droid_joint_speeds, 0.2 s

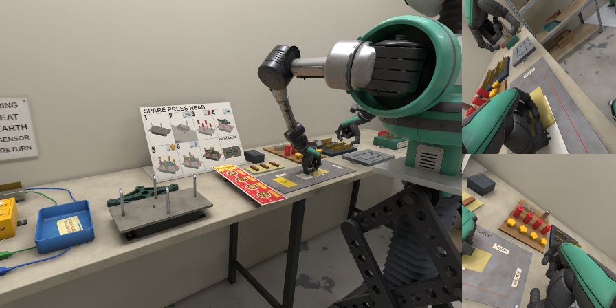R joints 100 80 -122 136 33 -64 84, 391 -256 118, 0 -1 -100, 99 -17 0, 29, tips 16 17 107, 16 77 107, 6 43 75, -10 40 66, -22 39 60. L joints 96 10 -137 85 -17 12 103, 418 -74 5, 2 -6 -100, -4 100 -6, 0, tips 18 -37 102, 20 -57 103, 6 -44 71, -10 -40 63, -21 -39 57. Torso joints 326. Base. Camera -264 807 424, 78 -54 -31, -56 -83 3

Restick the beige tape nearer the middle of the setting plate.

[0.00, 0.00, 0.00, 0.00, 0.00, 0.00, 0.00, 0.71, 0.000, 0.000, 0.000, 0.000, 0.000, 0.000, 0.000, 0.000, 0.000, 0.000, 0.000, 0.000, 0.000, 0.000, 0.000, 0.00, 0.04, 0.00, 0.02, -0.01, 0.01, -0.02, 0.93, -0.007, 0.070, 0.033, -0.013, -0.048, 0.040, 0.000, 0.000, 0.016, 0.000, 0.000, 0.015, -0.002, 0.000, 0.014, 0.000, 0.000, 0.000, 0.00]
